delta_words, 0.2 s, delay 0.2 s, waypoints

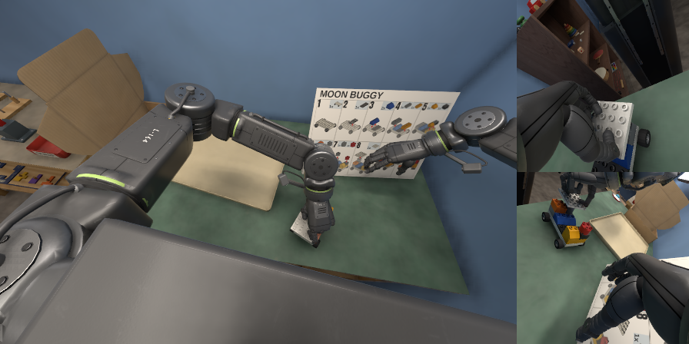R 375 442 270, 0 100 0, -99 0 12, 80, tips 13 -7 104, 18 85 106, 3 85 106, -11 86 102, -23 82 89. L 133 485 119, -2 100 2, -18 -2 98, 17, tips 14 -19 91, 14 -59 91, 5 -38 52, -8 -36 47, -19 -35 43. Camera 580, 0 86 52, 100 0 0

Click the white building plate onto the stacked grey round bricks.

R up 1 tipaway 0 open 1t500500500i500501500m500500500r500500500l499503498 L right 0 tipaway 0 close 3t500500499i500500499m500500500r500500500l500500500
